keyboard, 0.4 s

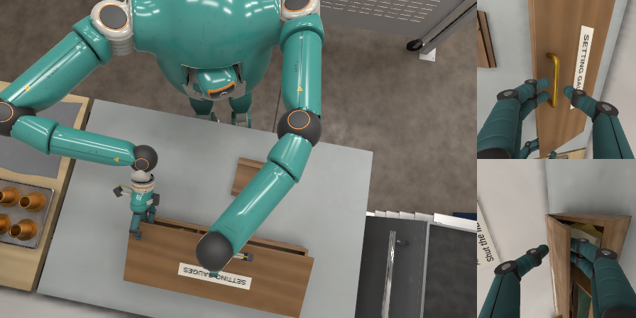R -282 807 -77, -16 54 -82, 11 84 53, 23, tips 0 -21 146, 12 19 146, -12 19 147. L -51 757 -133, -3 98 -19, -20 -19 -96, 21, tips 0 20 145, 12 -18 147, -12 -18 146. Base. Camera 1804, 0 99 17, 100 0 0

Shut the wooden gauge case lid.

R> f2 w1 x2 L> f6 s1 i1
